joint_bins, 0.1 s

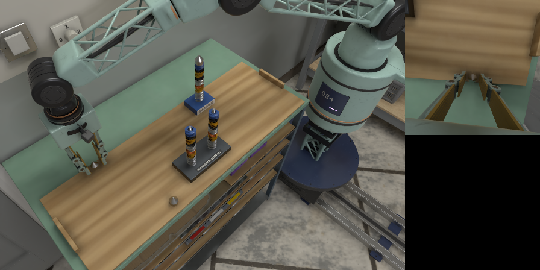R joints 18 64 47 0 69 -104, 1033 -331 36, -1 0 -100, 100 -7 -1, 42. Torso joints 86. Camera 1145 269 858, -42 -43 -80, -72 69 0

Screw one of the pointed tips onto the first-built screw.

128 128 128 128 128 128 25 128
